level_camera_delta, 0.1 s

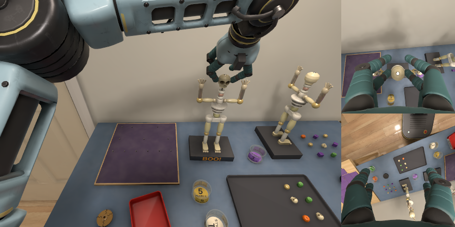R 375 105 127, 0 100 0, -94 0 34, 112, tips 19 -66 131, 19 66 131, -19 66 131, -19 -66 131. L 145 181 419, 5 81 59, 100 0 -9, 26, tips 19 21 131, 19 -21 131, -19 -22 131, -19 21 131. Base. Head 20 37. Camera 482, 0 61 80, 100 0 0

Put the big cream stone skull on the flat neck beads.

R500500500500500500500i500500500m500500500r500500500 L500509500500500500499t500500500i500500500m500510497r500491497 B500500500
